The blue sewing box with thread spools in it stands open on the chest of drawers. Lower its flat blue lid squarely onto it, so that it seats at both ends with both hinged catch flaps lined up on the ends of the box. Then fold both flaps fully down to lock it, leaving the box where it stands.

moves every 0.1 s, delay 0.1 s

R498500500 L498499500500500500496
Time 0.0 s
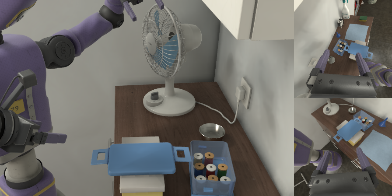C530 R454603384550557565580498440068e389613355 L504564457544557431410529467068e473583518

L501507497500501501500
L505519493500502502490
R499499500 L510531489500504504500
L513539486500505505494
L515543485500506505500
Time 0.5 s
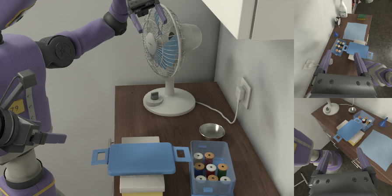C530 R455603384550557565580498440068e389613355 L509577452537559429407524472052e477593517

L515544485500506505494
L514544484500505506500
L514544484500505506494
L514545485500506505500
L514545484500506505494
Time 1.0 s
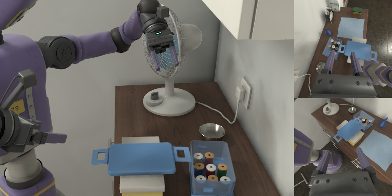C530 R454603384550557565580498440068e389613355 L518599444523562425403515482040e479603514

L512540485500506505500e499466505
L511533490500504504500e497438502
L511530493500502503496e504449490
L512529492500502503500
L512532489500504504497
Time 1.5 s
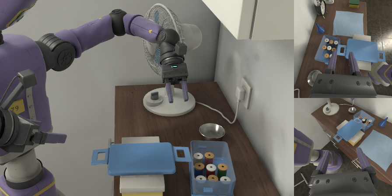C530 R454603384550557565580498440068e388613355 L525620437511564424401506491030e479587513

L511531489500504504500
L508525490500503503500
L504515493500502501500
hold
L498499499
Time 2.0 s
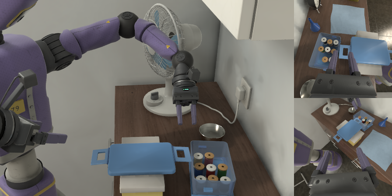C530 R455603384550557565580498440068e388613355 L531634432503564424400500496027e487586502

hold
hold
R499503500e502503500 L498501500e502502496
R499510500e501509499 L498509500e502508496
R498517500e501517498 L498517500e503516496
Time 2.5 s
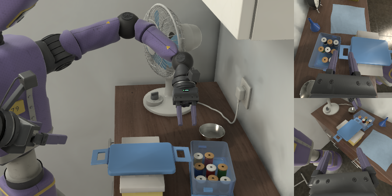C530 R455606384550557565580499440068e388615355 L530636432503564424400500496027e487587502

R498523500e501522498 L498522500e503521496
R498525500e500524499 L498524500500500500500e503523496
R498523500e501522499 L498522500e503521497
R498519500e501520498 L497518501e502519498
R498513501e504517497 L497512501e501518499
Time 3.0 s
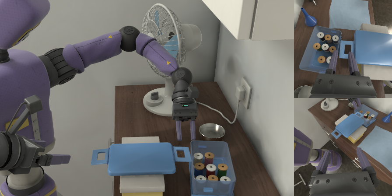C530 R455618383550557565580498440068e387627353 L530648431503564424400500496027e487599502

R498505501e504509498
Re503502500
hold
hold
hold
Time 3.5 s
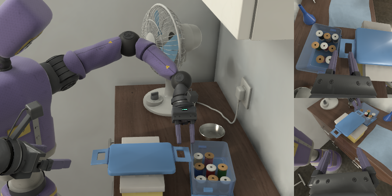C530 R454620384550557565580498440068e388629353 L530650432503564424400500496027e487601502

L499501498505500500500
R498500500 L499503496510500500500
L499507492510500500500
L499510488508500500500
L499511488505500500500
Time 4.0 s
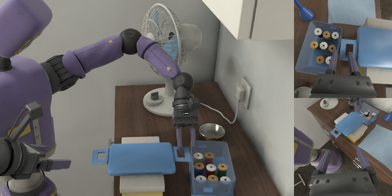C530 R454620384550557565580498440068e388629353 L531653428502574433400500497027e490597494

L498510491
L498506496
L498501499500500500500
hold
L498498501500500500473
hold
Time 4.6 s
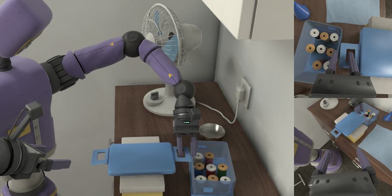C530 R454620384550557565580498440068e388629353 L531656425502575434400500497027e491597491

hold
hold
hold
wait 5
L497498501
hold
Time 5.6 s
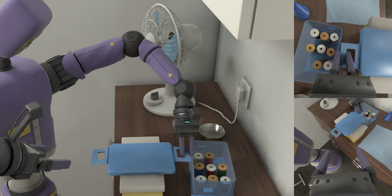C530 R454620384550557565580498440068e388629353 L531656425502575434400500497015e491597491

hold
hold
L503496506502498500500
L509493514504494500500
L517494523507490501500
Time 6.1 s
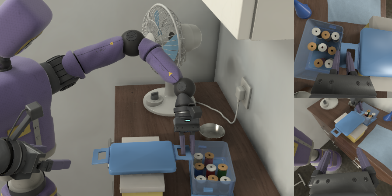C530 R454620384550557565580498440068e388629353 L533655428504577437400500493015e490596492

L523496530509486501500
L525499534509484501500
L525501534508483502500
L523501531507482502500
L519501528506482501500
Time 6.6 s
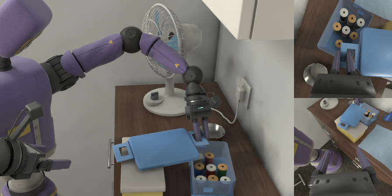C530 R454620384550557565580498440068e388629353 L546655444516585450406499467015e490594491

L515500524504484501500
L511500519503487501500
L505500511502493500500
hold
hold
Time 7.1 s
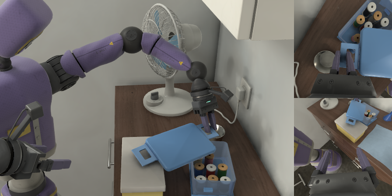C530 R454620384550557565580498440068e388629353 L553655454525588460415500447015e490594490

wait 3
L497498499
hold
L497499500
hold
hold
L497498502500495500500
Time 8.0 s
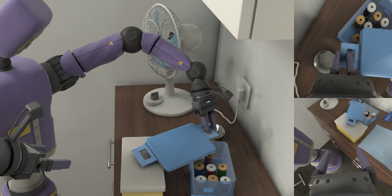C530 R455620384550557565580498440068e388629353 L552655453525588460415500447015e490593490

L497498505500490500500
L497498506500486500500
L496499507501484500500
L495499507501482500500
L494498505500482500500
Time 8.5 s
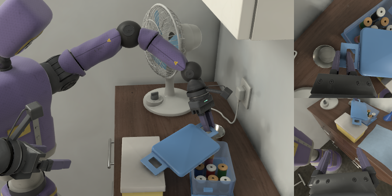C530 R454620384550557565580498440068e388629353 L552655457535588468433500426015e488587489

L493498503500482500500
L492499502500482500500
L492499502500482500500
L491499501500482500500
L491499500500482500500e496491479
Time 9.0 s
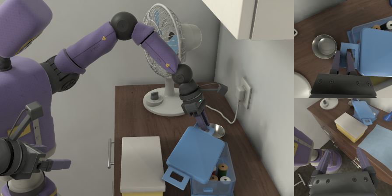C530 R455620384550557565580498440068e388629353 L549655458543588480459500409015e485580482

L491499501501483499500e498496489
L493499501502487497500e499498496
L495499500501491495500e500500499
L495499500500493495500e500501500
L495499500500493494500e501501501
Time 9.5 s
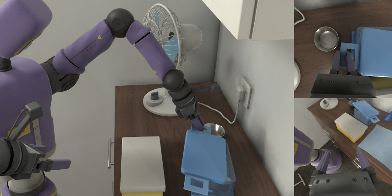C530 R454620384550557565580498440068e388630353 L545655458551586494484503401015e483576477

L496499500501495492500e502502501
L497500500502497491500e503504505
L497500500502497491500
L498500501502497491500e506511515
L500500502502498489500
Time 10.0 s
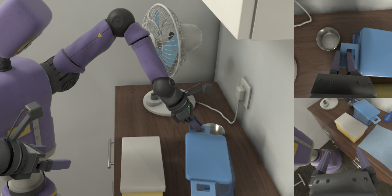C530 R454620384550557565580498440068e388629353 L544655458564576501492508401015e484578483

L502500504501499488500e508519518
L501502505499500491500
L500504505497500497500
L500506503496500500500
L500507502496501500500
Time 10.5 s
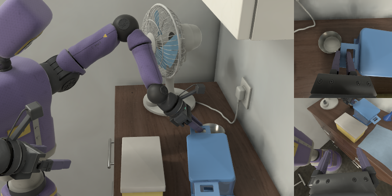C530 R454620384550557565580498440068e388629353 L546658459573568500494506400015e486585491

L500507502496501500500
L501506501496500500500
L503503500
L504501500500500501500
L502502500500500504500
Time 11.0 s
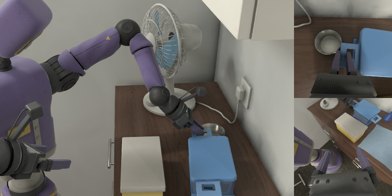C530 R454620384550557565580498440068e388629353 L547661459573569496493501400015e487589494

L499503500499500507500
L497502500500500507500
L497501500500500504500
L498500500500500502500
hold
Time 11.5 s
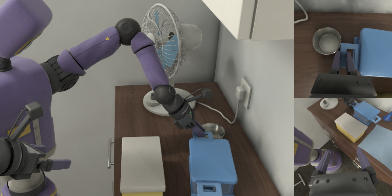C530 R454620384550557565580498440068e388629353 L548662459565575495493500400015e487587490

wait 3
L499500501
hold
hold
L498499501500500500512
hold
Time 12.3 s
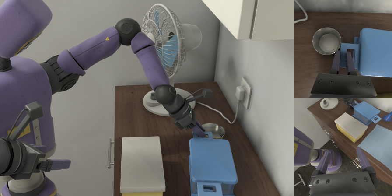C530 R454620384550557565580498440068e388629353 L548662459566575495493500400015e487587490

hold
hold
L498498501
L494494501
L490488501499500500514e495490498
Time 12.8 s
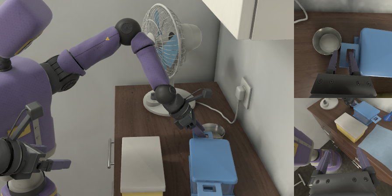C530 R454620384550557565580498440068e388629353 L548662460566575495493500400027e487586490

L489479500496498501500
L491474499492497501508
L495479498487496501500
L499487497484495501505
L501493496483494501500
